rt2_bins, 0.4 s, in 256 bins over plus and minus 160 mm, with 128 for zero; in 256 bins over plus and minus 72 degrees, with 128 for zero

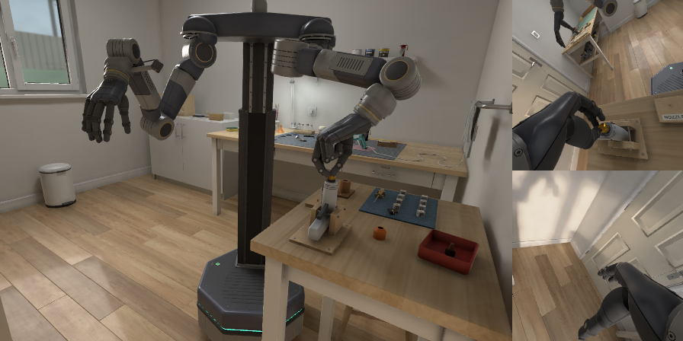R 473 -340 212, 0 0 -100, 100 0 0, 96, tips 15 -12 123, 21 106 124, 4 106 125, -13 107 122, -28 104 102. L 542 197 153, 0 -1 -100, 9 100 -1, 0, tips 7 -43 121, 25 -61 126, 6 -56 124, -10 -43 56, -22 -42 51. Base. Camera 1178 46 335, -96 -3 -28, -4 100 3

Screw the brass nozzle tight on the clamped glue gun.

0 128 128 128 128 128 128 0 128 128 128 128 128 128 128 128 128 128 128 128 128 128 128 128 129 128 128 128 195 171 132 139 129 128 123 128 128 119 130 128 129 131 128 129 132 128 128 128
